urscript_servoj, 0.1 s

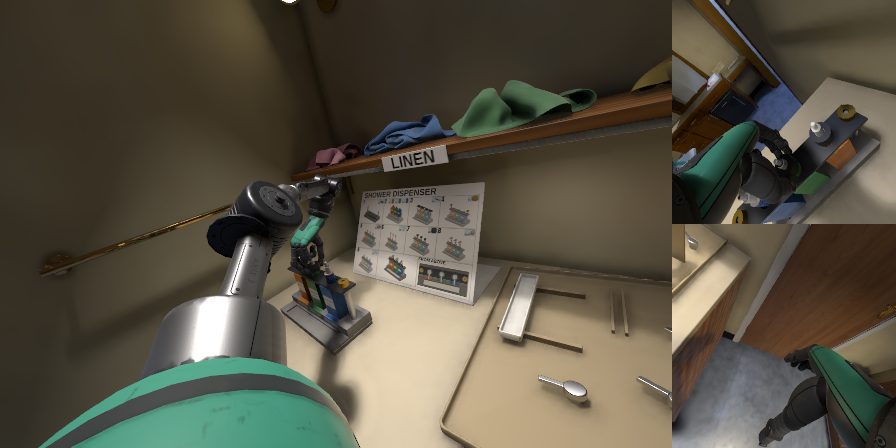R joints 37 54 -10 144 47 -101 46, 448 -217 94, 0 0 -100, 100 1 0, 96, tips 15 -12 123, 21 106 124, 4 106 125, -13 107 122, -28 104 102. L joints -17 122 -14 39 121 -109 131, 306 737 160, 1 -1 -100, 100 4 1, 27, tips 15 -25 124, 24 -66 126, 6 -68 125, -10 -40 65, -21 -39 58. Torso joints 123. Base. Head 67 9. Camera 175 85 439, 32 91 -27, 88 -39 -27
servoj([0.6426, 0.9463, -0.1708, 2.5087, 0.8182, -1.7667, 0.8087]) # right
rq_move(0) # right
set_thumb([0.015, -0.012, 0.123]) # right
set_index([0.021, 0.106, 0.124]) # right
set_middle([0.004, 0.106, 0.125]) # right
set_ring([-0.013, 0.107, 0.122]) # right
set_little([-0.028, 0.104, 0.102]) # right
servoj([-0.2991, 2.1273, -0.2474, 0.6863, 2.1062, -1.8987, 2.2881]) # left
rq_move(183) # left
set_thumb([0.015, -0.025, 0.124]) # left
set_index([0.024, -0.066, 0.126]) # left
set_middle([0.006, -0.068, 0.125]) # left
set_ring([-0.010, -0.040, 0.065]) # left
set_little([-0.021, -0.039, 0.058]) # left
set_torso([0.123])
set_base([0.000, 0.000, 0.0000])
set_head([1.1688, 0.1656])

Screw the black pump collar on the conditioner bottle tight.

servoj([0.6418, 0.9466, -0.1695, 2.5094, 0.8190, -1.7669, 0.8089]) # right
servoj([-0.2923, 2.1277, -0.2511, 0.6912, 2.1042, -1.8977, 2.2881]) # left
rq_move(224) # left
set_thumb([0.016, -0.042, 0.120]) # left
set_index([0.023, -0.058, 0.123]) # left
set_middle([0.006, -0.061, 0.123]) # left
set_ring([-0.010, -0.040, 0.062]) # left
set_little([-0.020, -0.039, 0.055]) # left
set_head([1.1678, 0.1663])
